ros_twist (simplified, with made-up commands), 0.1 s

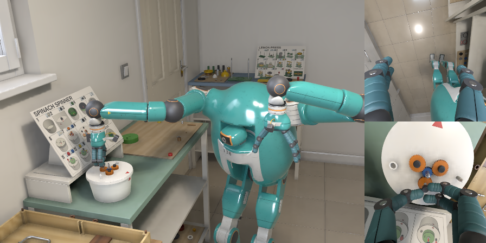R 581 -395 129, 1 -1 -100, 87 49 0, 2, tips 0 -12 130, 12 12 131, -12 3 129. L 390 260 234, 0 0 -100, 0 -100 0, 126, tips 0 75 145, 12 -74 147, -12 -74 147. Base. Camera 1535 647 775, -78 -52 -33, -54 84 -5

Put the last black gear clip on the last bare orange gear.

right_twist: {linear: {x: 0.003, y: -0.001, z: -0.024}, angular: {x: 0.00, y: 0.00, z: 0.00}}
right_gripper: {position: 0.000}
right_thumb: {thumb_x: 0.000, thumb_y: 0.000, thumb_z: 0.000}
right_index: {index_x: 0.000, index_y: 0.000, index_z: 0.000}
right_middle: {middle_x: 0.000, middle_y: 0.000, middle_z: 0.000}
left_twist: {linear: {x: 0.000, y: 0.000, z: 0.000}, angular: {x: 0.00, y: 0.00, z: 0.00}}
left_gripper: {position: 0.126}
left_thumb: {thumb_x: 0.000, thumb_y: 0.000, thumb_z: 0.000}
left_index: {index_x: 0.000, index_y: 0.000, index_z: 0.000}
left_middle: {middle_x: 0.000, middle_y: 0.000, middle_z: 0.000}
cmd_vel: {linear: {x: 0.000, y: 0.000}, angular: {z: 0.00}}
